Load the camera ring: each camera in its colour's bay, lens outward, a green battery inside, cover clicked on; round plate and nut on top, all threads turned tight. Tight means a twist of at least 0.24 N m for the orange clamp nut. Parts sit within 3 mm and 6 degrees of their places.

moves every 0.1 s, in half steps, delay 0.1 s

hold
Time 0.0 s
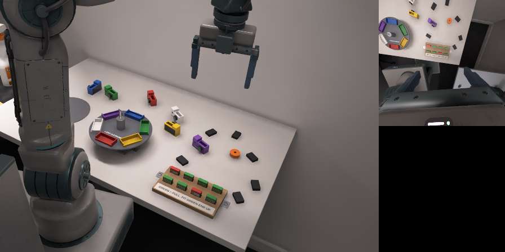C538 R527595416500600499597500477110e449542375

B496500500
B488500500
B483500500
B486500500
hold
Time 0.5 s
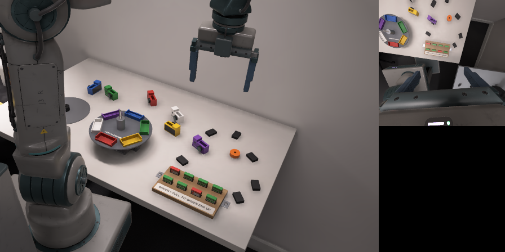C538 R526595410500600500597500477110e448542370

hold
hold
hold
hold
hold
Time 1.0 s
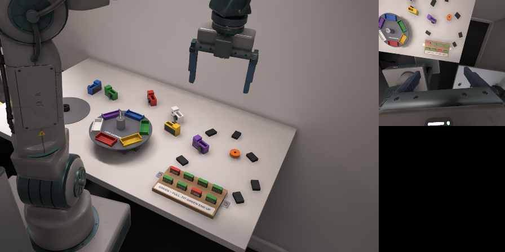C538 R526595411500600499597500477110e448542370

R500498512500490500460
R498502525500478500460
R499526547500472500460
R498554558500472500474
R498580570500474500500
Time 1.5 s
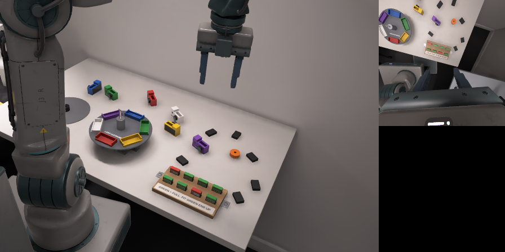C538 R526600419500600499600500494044e449542376

R497592576500474500500
R495600578500474500500
R498600577501472498500
R497600576503472499500
R497600576502472501500
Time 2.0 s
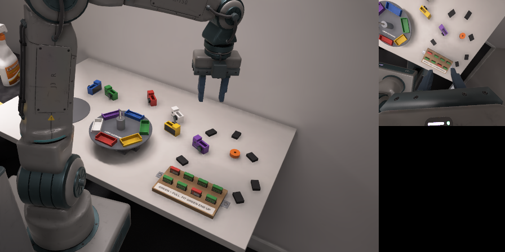C538 R525627440500600500598500520044e450545397

R497600576500474500500
R498600577501474498500
R497600576503474499500
R498600574502472501500e521544582
R499602573500472500500e522548581
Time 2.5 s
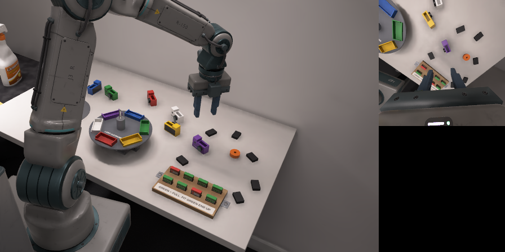C538 R525651457499600500592501540044e456554418

R497604567501472498500e523550572
R498598551503474499500e526546557
R499586535503474499500
R500562522501474498500
R498540511501474498500
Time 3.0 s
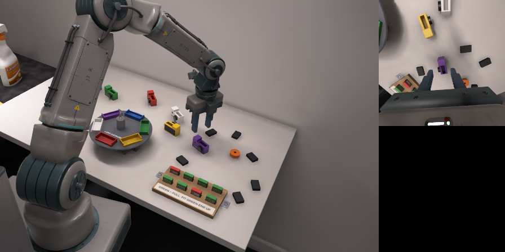C538 R525674468500600499579500561044e462565432

R500518504
R500508500500494500500
hold
hold
hold
R499520497
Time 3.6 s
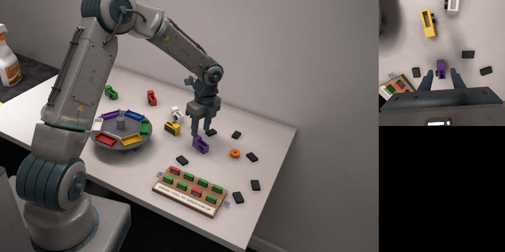C538 R525676469500600500575500566044e463566433

R500540496
R499548497
R500540500
R498528499
R500518500
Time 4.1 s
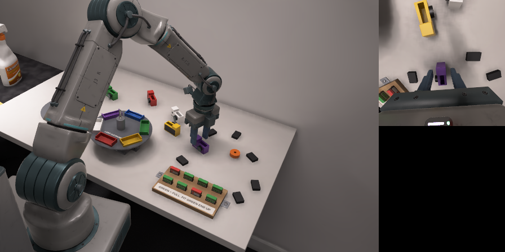C538 R525686468500600500575500566044e466569436

hold
hold
hold
R500500500500500500470
hold
hold
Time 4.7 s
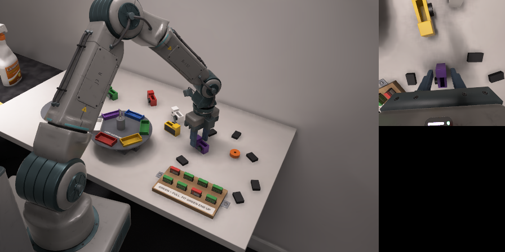C538 R525687468500600500575500566025e466570436

hold
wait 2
R498482499
R493462503500504500500
R478442512500522500500
R459434524500544500500e442478494
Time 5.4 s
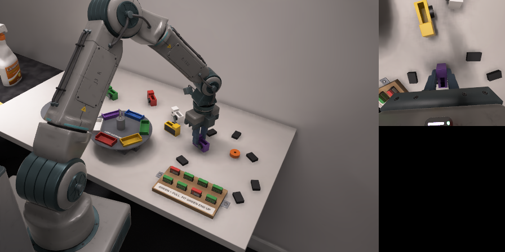C538 R524682469500600500576500565023e463567434

R433434538497560501500
R413438547497564501500
R402446554497566501500
R397454550497568501500
R389464543497568501500e415496496
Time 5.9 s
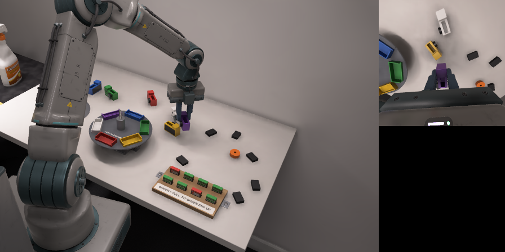C538 R505666480500600499598500518023e443562433

R383470535497566501500e414496490
R379474522497566501500e416494482
R378480510497568501500e420492473
R376488497496568502500e422492467
R378494491496566502500e427494463
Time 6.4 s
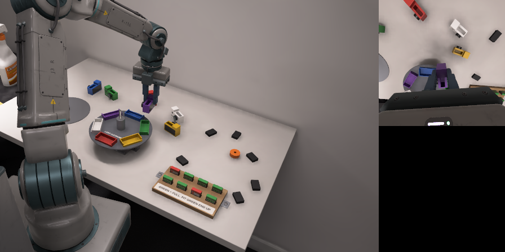C538 R472659486499600497589499455023e422561428

R390504489498566503500e432498469
R408512489499564502500
R438520494499554502500
R464520496497538501500
R487518499499520502500
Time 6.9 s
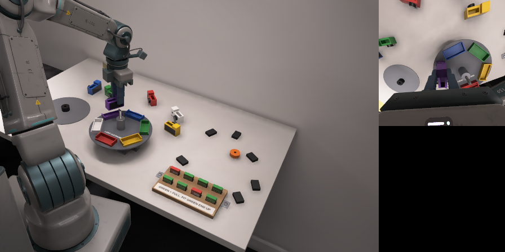C538 R452662485497600497559500420023e409562424

R494512498
R498506499
R500504500
hold
hold
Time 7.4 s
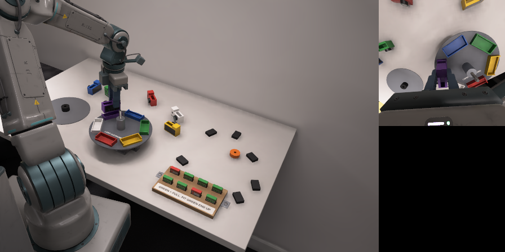C538 R451664485496600497555500417023e408563424

hold
R500506500
R502512501498500499500
R502514501
R502510501
R503508499501500498500
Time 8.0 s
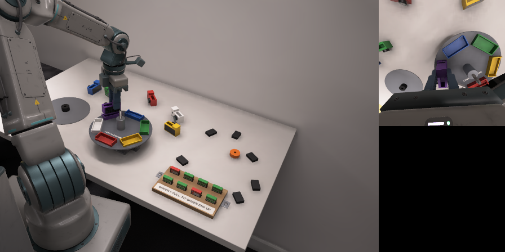C538 R451666485497600496555499417023e408564426

R504508498
R501512498503500495500
R498514499507500493500
R498512499
R498508499
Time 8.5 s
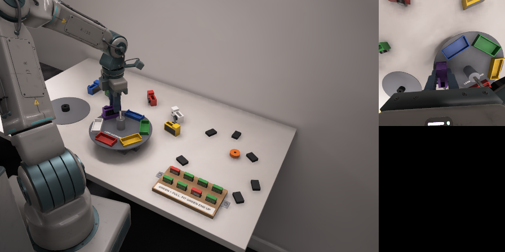C538 R451669485501600500555499417023e406564425

R500506500
hold
hold
R500502500500500500512
hold
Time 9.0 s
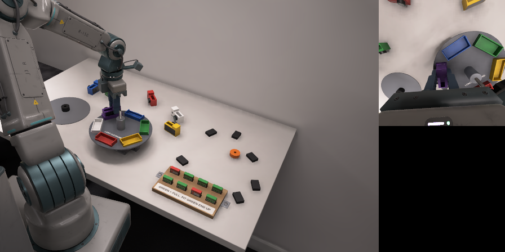C538 R452670484501600500555499416028e406564425

hold
hold
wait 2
R500482500
R503462502
R520446510e506490490
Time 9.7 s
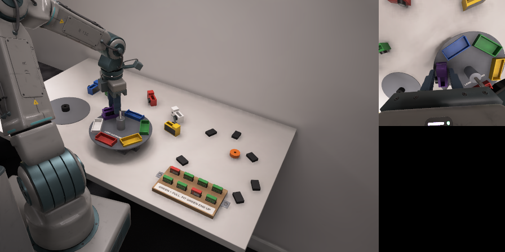C538 R451667485501600500555500417035e407563424

R544446521500496500500
R570462535500478500500
R589482543500454500504
R598500548500434500500
R598510548500422500500
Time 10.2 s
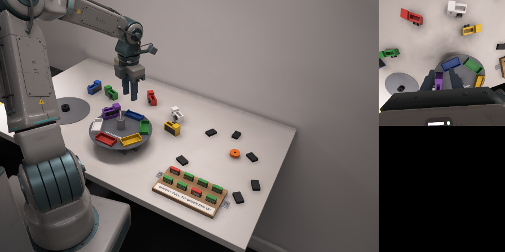C538 R469659493501600500576499435039e418564431

R596520547500418500500
R594526546502416501500e577534554
R591534546503416499500
R588540544503416499500
R583550541501416498500
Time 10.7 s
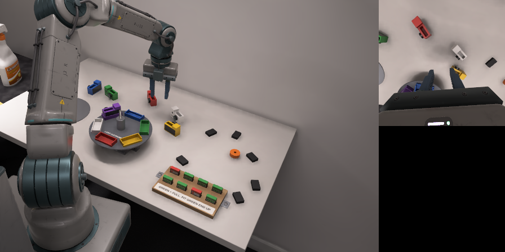C538 R492667504500600500600500502039e439572444

R573554535501418498500
R549552524501428498500
R525542513500444500500
R508524505500468500500
hold
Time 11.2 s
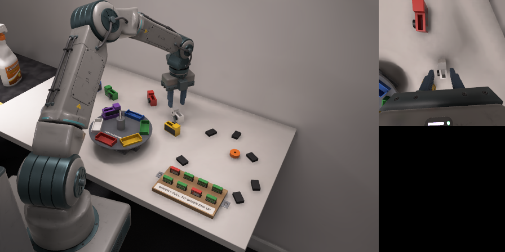C538 R504678509500600499585500553039e452580449

hold
hold
hold
R500516500e494508506
R501532498e496514510
R500540500500500500500e500516512
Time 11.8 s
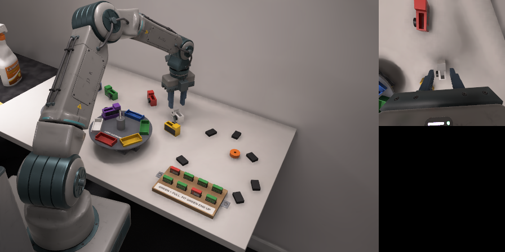C538 R504680509500600499584500554039e452582451

R500532500e502512508
R498522499
R500514500
R500506500
hold
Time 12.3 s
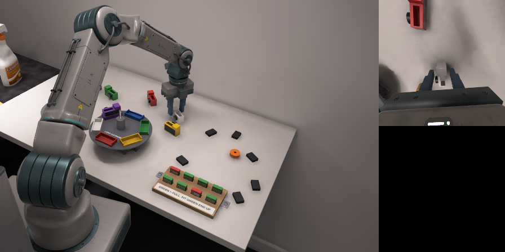C538 R504686509500600499584500554039e452584452

R501500498500500500475
hold
hold
hold
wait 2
R498482499
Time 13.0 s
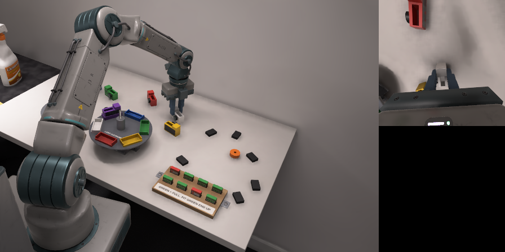C538 R504686509500600499584500554023e452584452

R494462498
R477440495500506500500
R460430489498512499500
R437424484498516499500
R422424477498516499500e436448455
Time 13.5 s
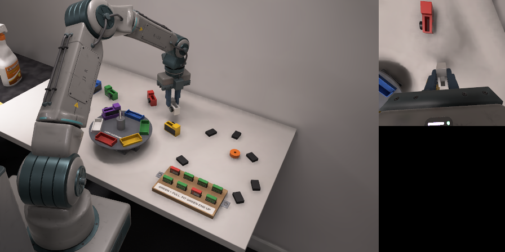C538 R496672507501600499588499548023e446575446

R410430474498516499500e432448450
R405436470497516501500e436450447
R402446464497516501500
R404454458497516501500
R406462447498516499500
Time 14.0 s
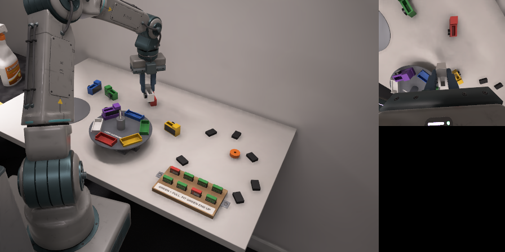C538 R473657500501600498594499535023e430562432

R407470438497516501500
R412484425497516501500
R418496420497516501500e472462421
R424510414497516501500
R429522414497516501500
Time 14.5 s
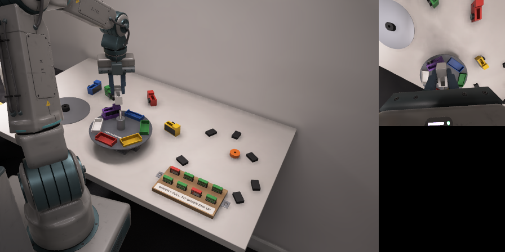C538 R450654482501600497598499521023e422551412

R441536425497516498500
R455544440497516498500
R470544465497516501500
R485534483499516502500
R496522495
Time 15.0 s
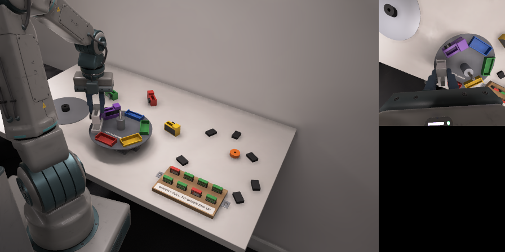C538 R440664469501600495600499506023e420549406

R498512499
hold
R500502500
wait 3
R502502501
R503504499498502499500
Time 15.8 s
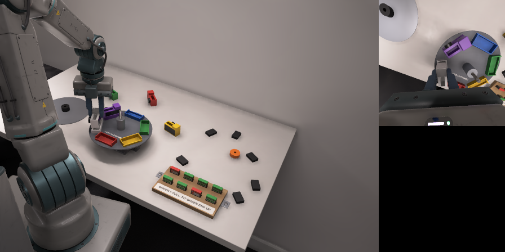C538 R440665468501600495600499506023e419550407

R503506499
R500506500500500500500
R501506503
R502508504502500501500
R502512501506500502500
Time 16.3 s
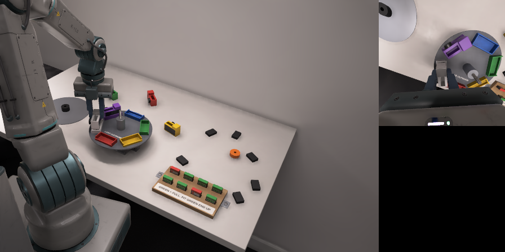C538 R440666469501600495600499506023e418551408

R501514498510500499500
R501512498510500499500
R501510498
hold
hold
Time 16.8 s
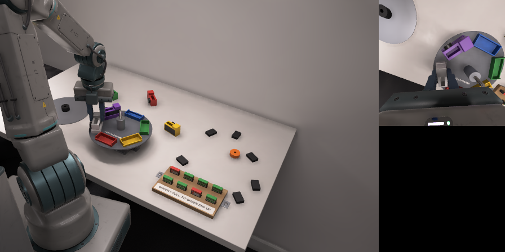C538 R440669468501600500600499505023e419550408

R500500500
hold
hold
R500500500500500500512
hold
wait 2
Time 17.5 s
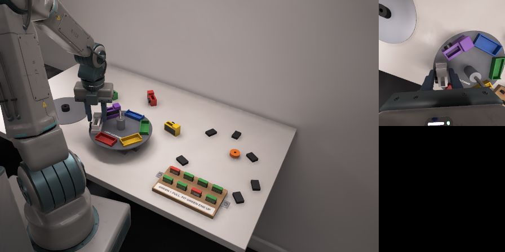C538 R440670468501600500600499505035e419550408

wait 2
R500482500
R503464502
R515444510e512488474
R531438522500498500500
R556454543500488500500
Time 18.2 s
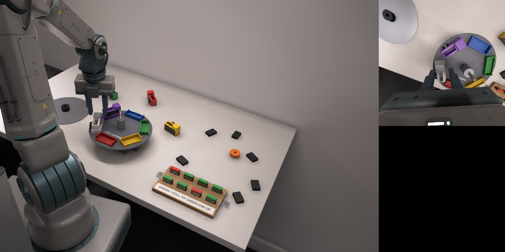C538 R444658471501600500600499507035e422548403

R578480557500476500504
R591506562500468500500
R593518559500466500500
R596522550500468500500
R601522538500468500500
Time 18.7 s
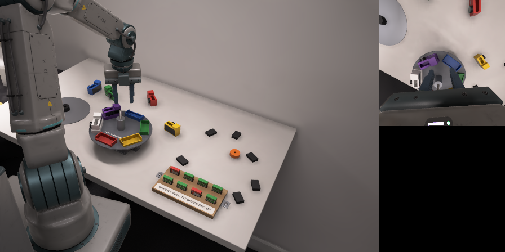C538 R467661485500600499594500533039e427554420

R605522524500468500500
R608522512500468500500e551526547
R608524502503468499500e554524539
R605530496503466499500
R594542491501466498500
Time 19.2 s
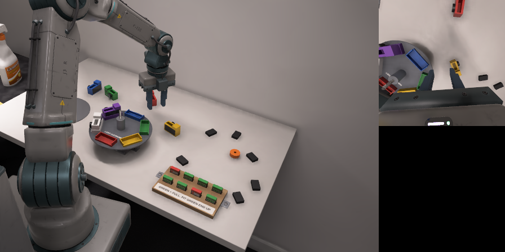C538 R492667486500600500583500556039e441561431

R578552493500468500500
R548554495500468500500
R524544499501470498500
R507526500501480498500
hold
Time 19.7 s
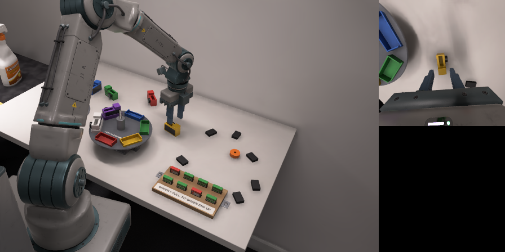C538 R503678485500600499566500575039e451566437

hold
hold
hold
R501516498
R501530498
R501536498
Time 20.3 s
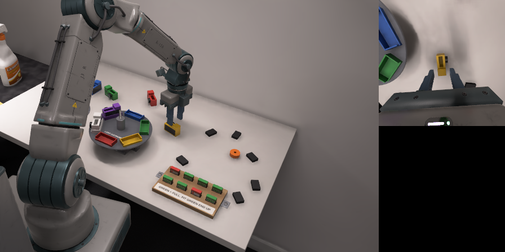C538 R503680485500600500566500575039e452567438

R500530500
R500522500
R500514500
R500508500
hold
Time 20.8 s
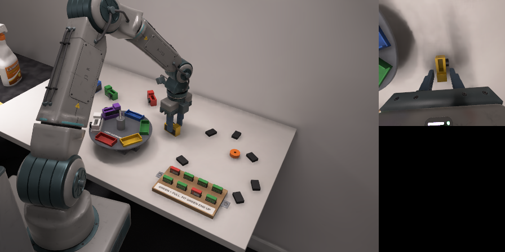C538 R503686485500600500566500575039e454569440

hold
R500498500500500500475
hold
hold
hold
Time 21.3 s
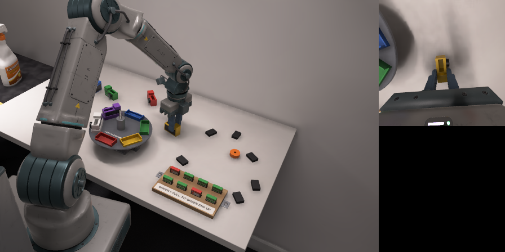C538 R503686485500600500566500575023e454569440

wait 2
R500482500e490494496
R499462497500504500500e483486486
R492436490500522500500
R483422482498546499500
R470420469498568499500
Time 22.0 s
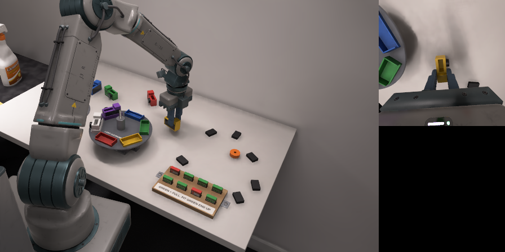C538 R502675483501600500576500564023e448565435

R457430456496582500500
R448446443496588500500e440462450
R443458437497590501500e439464447
R436472433497590501500
R434480432497590501500
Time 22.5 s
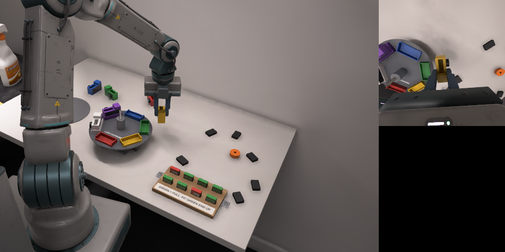C538 R488661470500600498600500495023e434554421

R433490431496590502500
R433498431496590502500e458478440
R434506432496586502500e459484445
R440512438496578502500e462488452
R455516455497560501500e473494468
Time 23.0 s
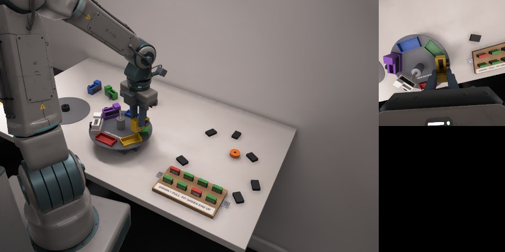C538 R472661453497600497569500428023e423549406

R473516471497542501500
R487512487
R496508495499508502500
R498504499
R500502500500500500500
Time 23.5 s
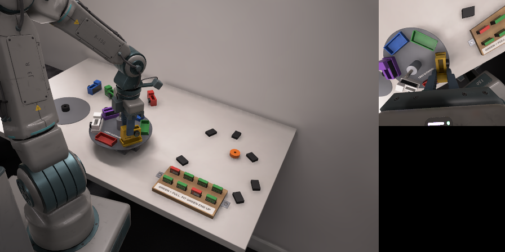C538 R468664449496600496554499416023e421549405

hold
hold
hold
R500502500
R501506498
R501508498
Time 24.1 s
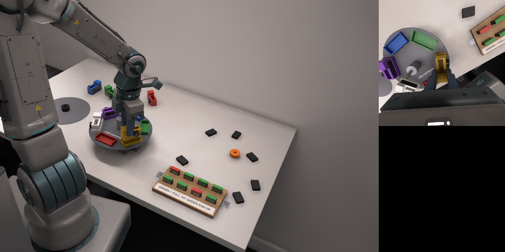C538 R468664449496600497554499416023e421549405

R502508501
R501506503501500498500
R500508504
R499512502503500495500
R498516499505500492500
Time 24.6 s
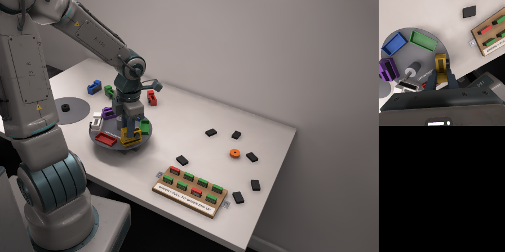C538 R468667449498600497554499416023e420550407

R498514499
R498510499
R500506500
hold
hold
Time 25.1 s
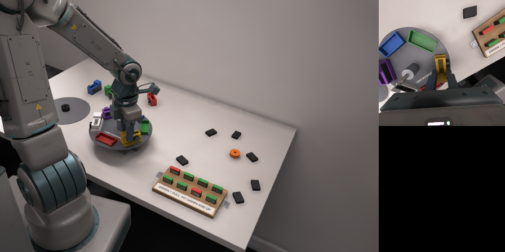C538 R468669449501600499554499416023e419550407

R500500500500500500512
hold
hold
hold
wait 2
R501482498
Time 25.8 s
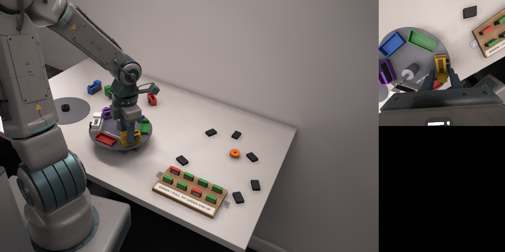C538 R468669449501600499554499416035e419550407

R502466504
R511454524
R520456551500496500500
R533470583500480500500e501522555
R540490601500464500504e510534585
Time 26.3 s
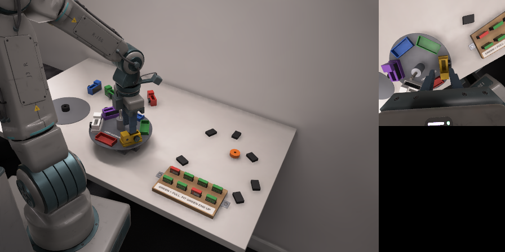C538 R471660458501600500559499419035e420550408

R543506611500454500500e520542598
R541512614502452501500e528546594
R533512616502450501500e530550588
R525514618502450501500e528552582
R515514618503452499500
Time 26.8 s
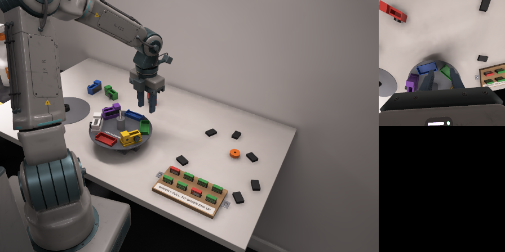C538 R481662484500600499584499446039e426562432

R507514619503452499500
R497512619501452498500
R489514621500450500500
R481518619502450501500e524572563
R479524615502452501500
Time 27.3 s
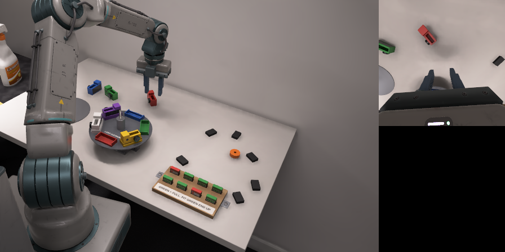C538 R481666514500600499599499486039e434578449

R479536603503452499500
R484546585501452498500
R490548553503452499500
R494542527502454501500
R498524511502470501500
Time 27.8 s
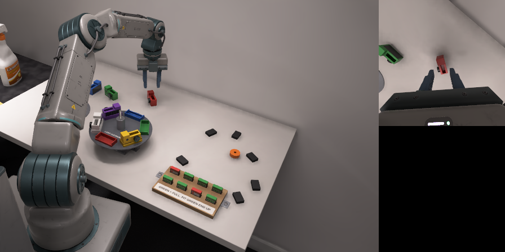C538 R478676535501600499596500527039e441594459

hold
R499500502501498498500
hold
hold
R501516498
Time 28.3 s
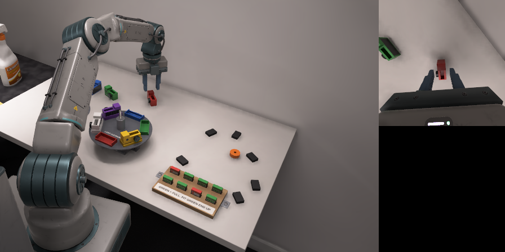C538 R478678535501600500593499536039e441595459

R501530498
R500538500
R500532500
R500522500
R500514500
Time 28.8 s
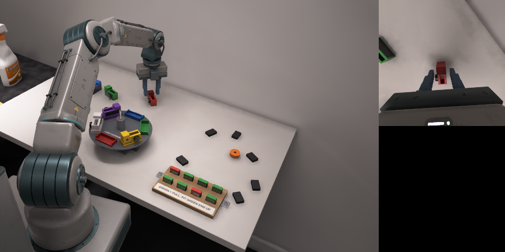C538 R478686535501600500593499536039e441598460

hold
hold
hold
R500500500500500500475
hold
